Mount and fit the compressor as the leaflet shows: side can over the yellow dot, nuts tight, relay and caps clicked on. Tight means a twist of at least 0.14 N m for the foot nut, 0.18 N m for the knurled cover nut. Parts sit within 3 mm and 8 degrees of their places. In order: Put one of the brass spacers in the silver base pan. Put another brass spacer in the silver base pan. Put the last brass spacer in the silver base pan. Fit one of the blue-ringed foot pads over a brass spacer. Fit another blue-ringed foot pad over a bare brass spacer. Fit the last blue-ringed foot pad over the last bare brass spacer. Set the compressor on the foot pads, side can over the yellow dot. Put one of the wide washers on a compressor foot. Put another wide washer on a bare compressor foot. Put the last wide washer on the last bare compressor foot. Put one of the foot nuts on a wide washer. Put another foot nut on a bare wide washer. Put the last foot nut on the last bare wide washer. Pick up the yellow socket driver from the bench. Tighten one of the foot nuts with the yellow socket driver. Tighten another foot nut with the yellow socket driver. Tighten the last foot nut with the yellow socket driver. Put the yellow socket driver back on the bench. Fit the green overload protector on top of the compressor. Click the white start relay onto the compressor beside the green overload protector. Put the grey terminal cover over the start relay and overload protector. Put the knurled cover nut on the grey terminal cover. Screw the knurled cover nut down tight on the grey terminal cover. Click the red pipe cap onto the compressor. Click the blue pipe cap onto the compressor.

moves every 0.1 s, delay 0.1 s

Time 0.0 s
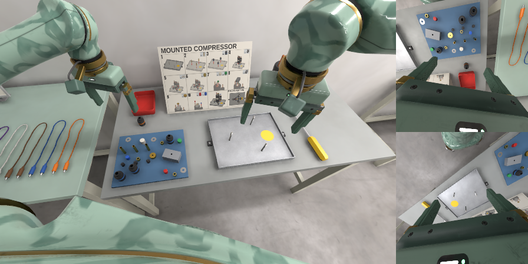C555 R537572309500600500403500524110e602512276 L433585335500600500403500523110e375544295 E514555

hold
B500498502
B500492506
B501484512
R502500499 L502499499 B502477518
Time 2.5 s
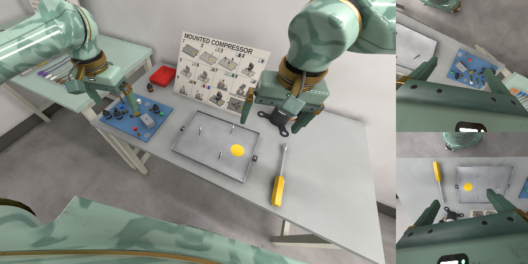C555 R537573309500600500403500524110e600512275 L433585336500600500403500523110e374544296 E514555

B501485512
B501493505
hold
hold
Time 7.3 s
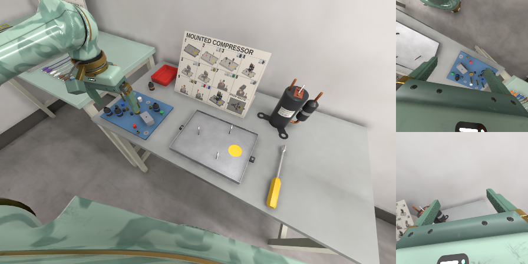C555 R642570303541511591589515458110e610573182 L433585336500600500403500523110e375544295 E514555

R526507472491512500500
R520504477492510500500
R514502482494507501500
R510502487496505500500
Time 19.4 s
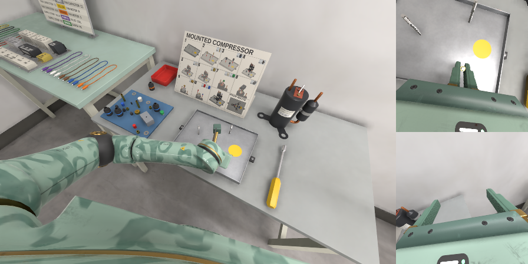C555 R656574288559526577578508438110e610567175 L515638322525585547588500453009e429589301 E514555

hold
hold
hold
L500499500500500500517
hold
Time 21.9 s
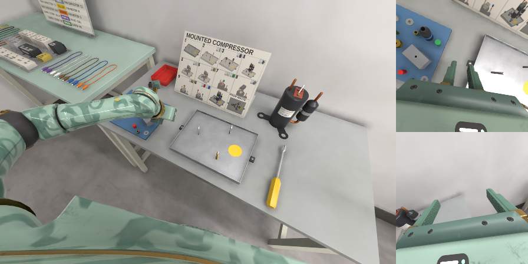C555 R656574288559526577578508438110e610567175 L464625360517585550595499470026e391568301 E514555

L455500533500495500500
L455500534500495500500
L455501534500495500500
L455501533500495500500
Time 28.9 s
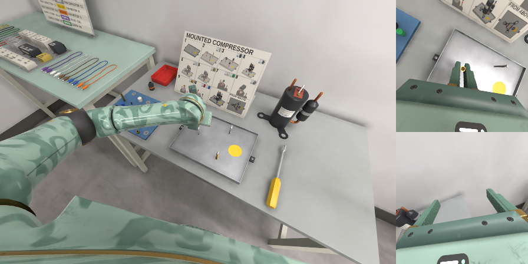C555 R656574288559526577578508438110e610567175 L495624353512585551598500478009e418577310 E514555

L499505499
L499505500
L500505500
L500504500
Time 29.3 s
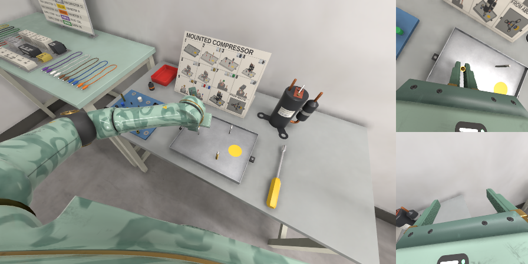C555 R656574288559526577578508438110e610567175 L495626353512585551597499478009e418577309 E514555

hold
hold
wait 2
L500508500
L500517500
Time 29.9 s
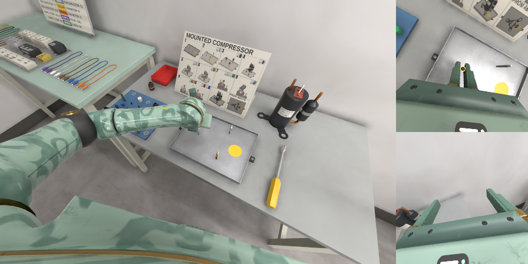C555 R656574288559526577578508438110e610567175 L495627353512585551597500478009e418578309 E514555

L500522500
L499522500
L499521500
L500518500
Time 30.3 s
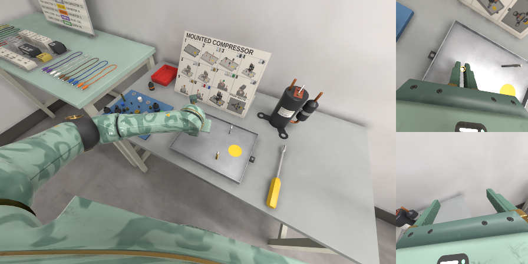C555 R656574288559526577578508438110e610567175 L495635353512585551598500478009e419580307 E514555

L500512500
hold
hold
hold
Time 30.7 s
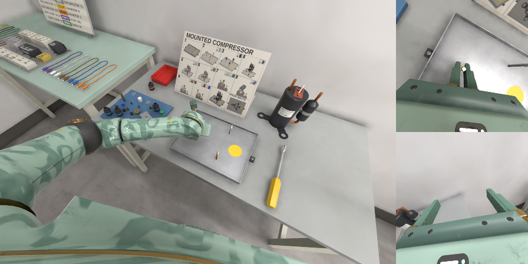C555 R656574288559526577578508438110e610567175 L495640353512585552597500478009e420582306 E514555

hold
hold
L500499500
hold
hold
L500499500500500500517
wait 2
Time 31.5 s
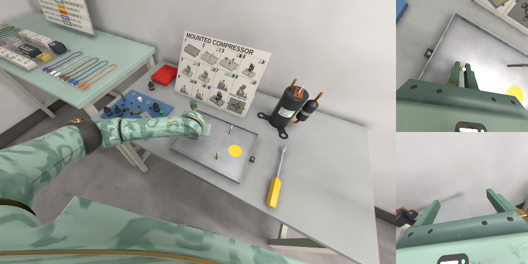C555 R656574288559526577578508438110e610567175 L495640353512585551597500478026e420582306 E514555

hold
L499493499
L499481499
L499471500
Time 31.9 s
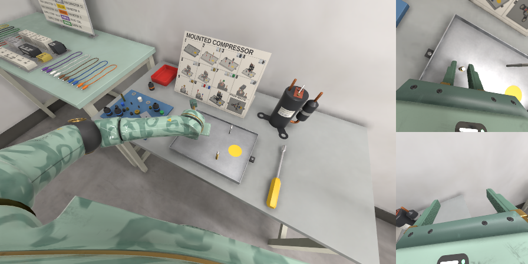C555 R656574288559526577578508438110e610567175 L495638353512585551597500478026e419582306 E514555

L500467500
L491470506501499500500
L475479515501497500500
L460487523502495500500
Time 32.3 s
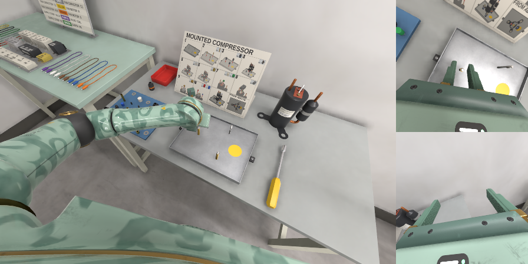C555 R656575288559526577578508438110e609567175 L492626354512584552598500479026e417578309 E514555

L452494527503494500500
L449498528503494500500
L448500528502494500500
L448500528501493500500
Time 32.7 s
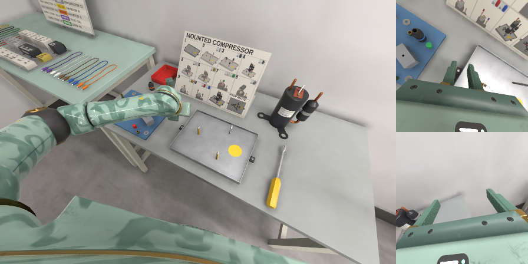C555 R656574288559526577578508438110e610567175 L473623366507582556599500487026e404572307 E514555

L448500528500493500500
L449500527499493500500
L449500527499494500500
L448501527499494500500
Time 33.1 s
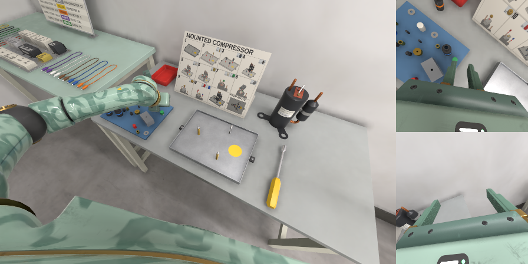C555 R656574288559526577578508438110e610567175 L451624377502583556600500497026e394567304 E514555

L448501527498493500500
L448500527498493500500
L449500527498494500500
L448500527499494500500
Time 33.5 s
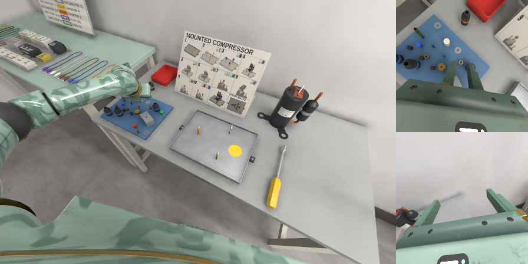C555 R656574288559526577578508438110e610567175 L429624389497584554600500506026e389563302 E514555

L449500527500493500500
L449501527500493500500
L450502528500494500500
L456505524501494500500
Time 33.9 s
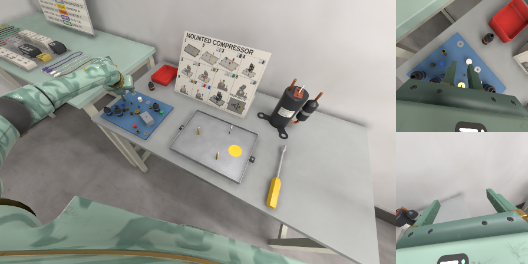C555 R656574288559526577578508438110e610567175 L410625399493585552599500514026e390561304 E514555

L466509518501495501500
L479510510
L492506504
L499501501
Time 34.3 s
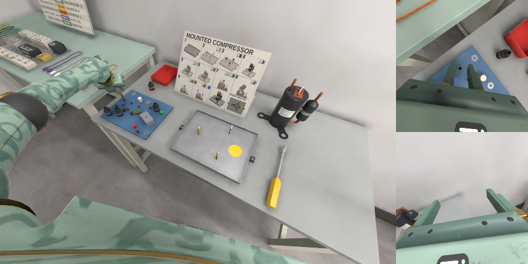C555 R656574288559526577578508438110e610567175 L394628406489585552598500521026e397562308 E514555

hold
hold
hold
L501511500500500500494
L501521499
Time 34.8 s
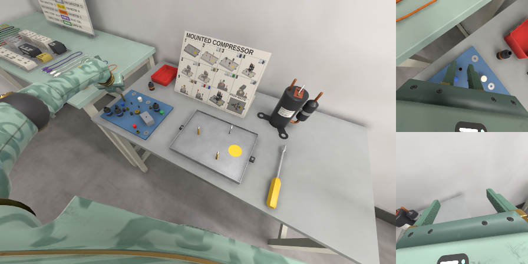C555 R656574288559526577578508438110e610567175 L395628407489585552598500521026e397562309 E514555

L501526499
L500524499
L500517500
L500510500
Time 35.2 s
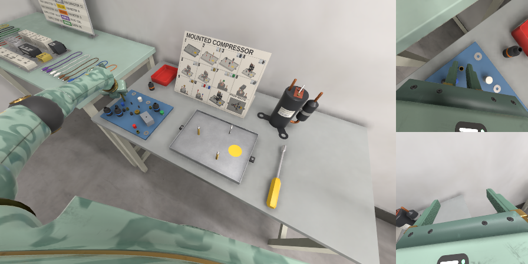C555 R656574288559526577578508438110e610567175 L395638406489585552598500521020e403566310 E514555

L500504500
hold
hold
L500500500500500500480
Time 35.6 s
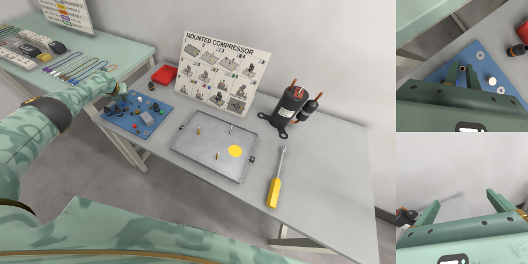C555 R656574288559526577578508438110e610567175 L395641406489585552598500521020e406567311 E514555

hold
hold
hold
hold
hold
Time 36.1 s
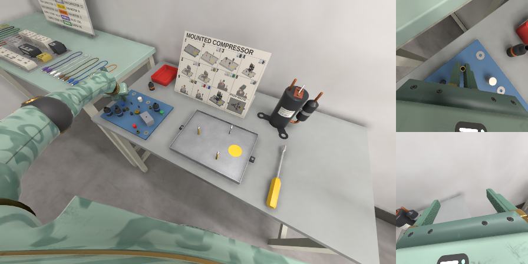C555 R656574288559526577578508438110e610567175 L395641406489585552598500521009e406567311 E514555

L500497500
L500486500
L500473499
L500467499
L499470499
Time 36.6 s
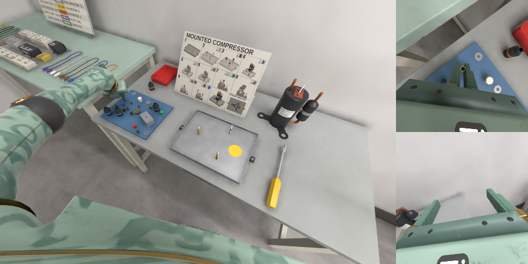C555 R656574288559526577578508438110e610567175 L395636406489585552598500521009e401565309 E514555

L500482500
hold
L500499500
hold
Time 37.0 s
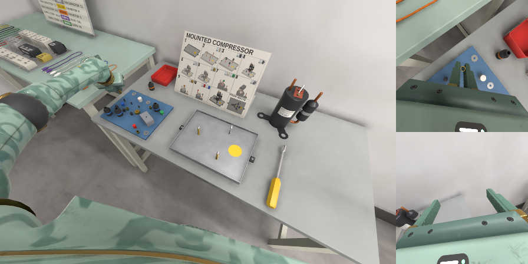C555 R656574288559526577578508438110e610567175 L395628406489585552598500521009e397562308 E514555

L502498499
L512494495500502500500
L525489490500505500500e486494494
L537489484500509500500
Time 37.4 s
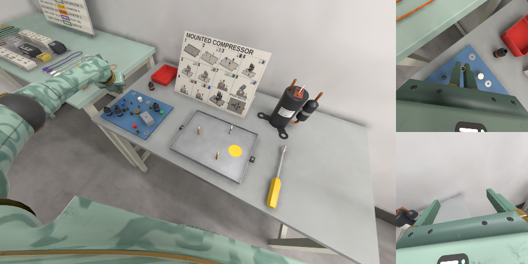C555 R656574288559526577578508438110e610567175 L398626405490585552598500519009e395562307 E514555

L547492480499511499500
L552495478499512499500
L553497478499512500500
L552497478500512500500
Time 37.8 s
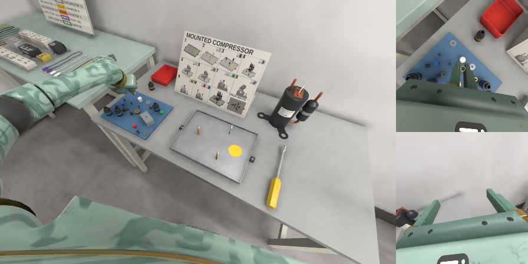C555 R656574288559526577578508438110e610567175 L418623398498585553600500503009e390561304 E514555

L552497478500512499500
L552497477500513499500
L553498477499513500500
L553498477499512500500
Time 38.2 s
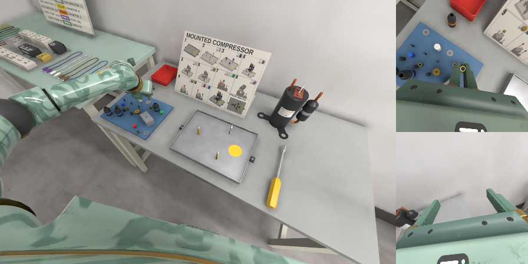C555 R656574288559526577578508438110e610567175 L439621388508585553599500486009e390562304 E514555

L552497478500512500500
L552496478500512500500
L552497477500512500500
L552497477500512500500
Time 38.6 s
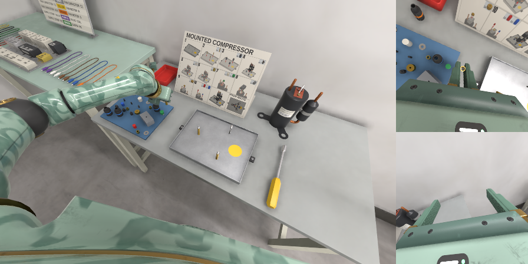C555 R656574288559526577578508438110e610567175 L462620379516585550595500469009e396565306 E514555

L551497477500512499500
L551497477500512499500
L551497477500512500500
L552496477500512500500
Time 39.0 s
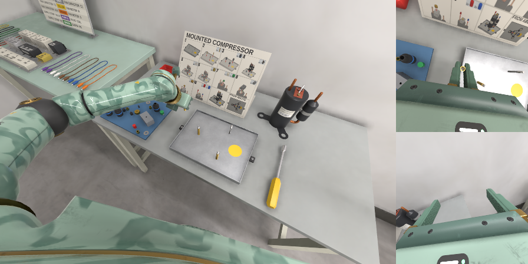C555 R656574288559526577578508438110e610567175 L483620370525585547588500453009e404568310 E514555

L551497477500512500500
L551498477500512500500
L551497477500512500500
L551498477500512499500
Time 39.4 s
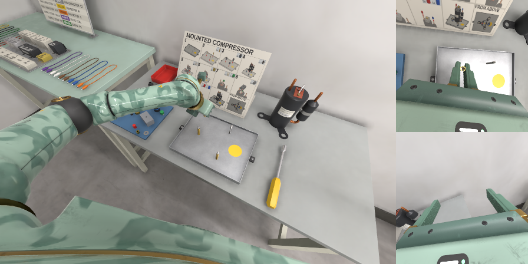C555 R656574288559526577578508438110e610567175 L505618360532585542579500438009e417570314 E514555

L548501478500511499500
L539505482500509500500
L527508487500507500500
L514506493
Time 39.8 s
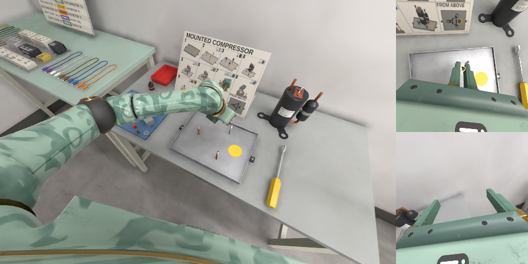C555 R656574288559526577578508438110e609567175 L523620352538585537569500427009e431571315 E514555

hold
hold
hold
L505502502
L511504504
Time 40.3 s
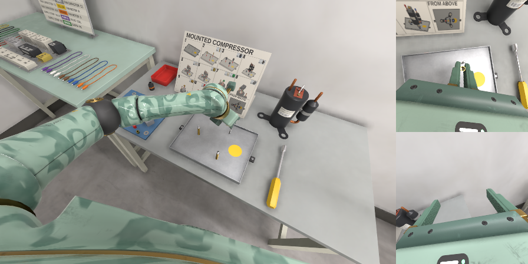C555 R656574288559526577578508438110e610567175 L526621351539585536567500426009e434572315 E514555

L514504505
L513503505
L508502502
L502502500
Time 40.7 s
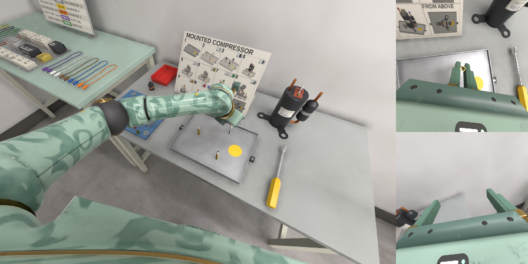C555 R656574288559526577578508438110e609567175 L531623353539585536567500426009e439573315 E514555

L499503500
L499503500
L500504500
L500505499
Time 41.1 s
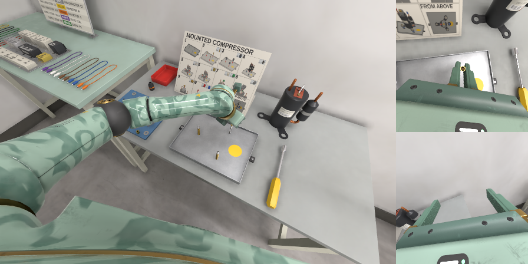C555 R656574288559526577578508438110e610567175 L531624353539585536567500426009e440573314 E514555

L500505499
L500505500
hold
hold
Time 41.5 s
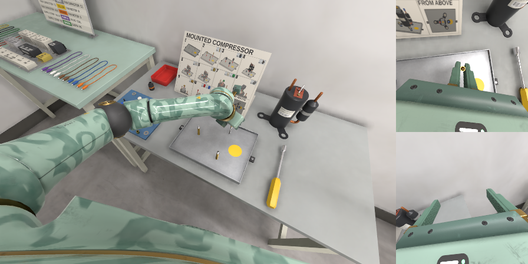C555 R656574288559526577578508438110e610567175 L532626353539585536567500426009e441574314 E514555

hold
L499508500
L500517500
L500522500
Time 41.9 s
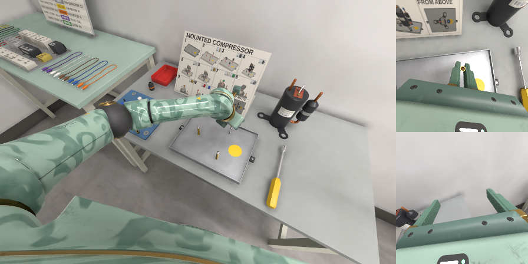C555 R656574288559526577578508438110e610567175 L532628353539585536567500426009e441574314 E514555

L500522500
L500521500
L500519500
L499512500
